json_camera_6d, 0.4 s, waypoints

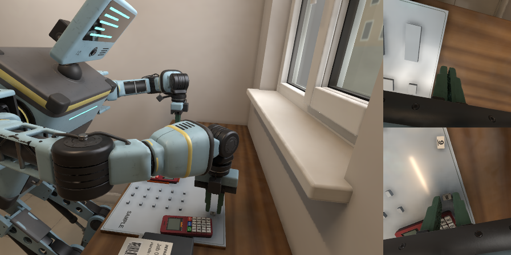R 63 227 624, -5 94 34, 97 12 -21, 21. L -64 -5 1022, -5 94 34, 12 -33 94, 3. Base. Camera 460, 4 -94 -34
{"right": {"position": [0.063, 0.227, 0.624], "rotation": [0.239, -0.324, 0.915, 0.970, 0.125, -0.209], "gripper": 0.021}, "left": {"position": [-0.064, -0.005, 1.022], "rotation": [-0.991, -0.085, 0.101, 0.124, -0.332, 0.935], "gripper": 0.003}, "base": [0.000, 0.000, 0.000]}

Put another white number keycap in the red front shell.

{"right": {"position": [0.062, 0.237, 0.627], "rotation": [0.239, -0.325, 0.915, 0.970, 0.124, -0.209], "gripper": 0.021}, "left": {"position": [-0.064, -0.005, 1.022], "rotation": [-0.991, -0.085, 0.101, 0.124, -0.332, 0.935], "gripper": 0.006}, "base": [0.000, 0.000, 0.000]}
